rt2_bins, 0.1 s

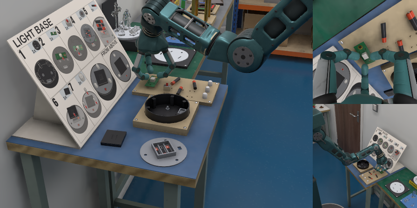R 486 -299 854, 0 0 -100, -21 98 0, 29, tips 0 -23 137, 20 11 137, -20 11 137. Base. Camera 485 824 1424, -1 -86 -51, -100 1 0

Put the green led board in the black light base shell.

0 128 128 126 128 128 128 205 128 128 128 128 128 128 128 128 128 128 128 128
